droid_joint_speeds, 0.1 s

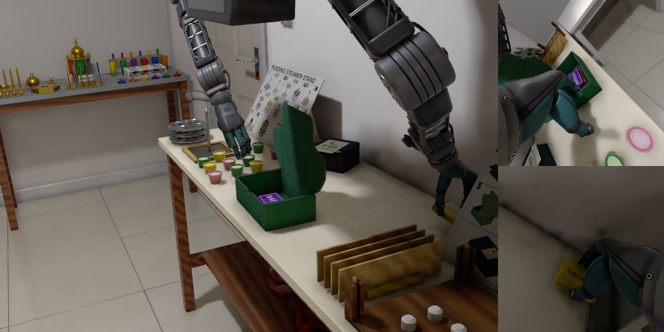R joints 9 52 -59 98 1 -47 74, 401 -290 857, -7 -3 -100, 99 -9 -7, 53, tips 15 9 125, 21 76 125, 4 78 125, -12 75 122. L joints 0 78 -94 130 -34 -23 21, 42 216 927, 22 9 -97, 4 99 10, 66, tips 15 -7 125, 21 -87 125, 4 -87 126, -13 -88 122. Torso joints 593. Base. Camera -488 -1181 1427, 35 87 -35, 92 -40 -5

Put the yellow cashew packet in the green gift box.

[0.26, 0.33, 0.01, 0.57, 1.04, -0.62, -0.50, 0.60, 0.000, 0.000, 0.000, 0.000, 0.000, 0.000, 0.000, 0.000, 0.000, 0.000, -0.018, -0.002, -0.01, 0.00, 0.00, 0.00, -0.02, 0.00, 0.01, 0.32, 0.000, 0.000, 0.000, 0.000, 0.000, 0.000, 0.000, 0.000, 0.000, 0.000, 0.000, 0.000, 0.000, 0.000, 0.000, 0.00]
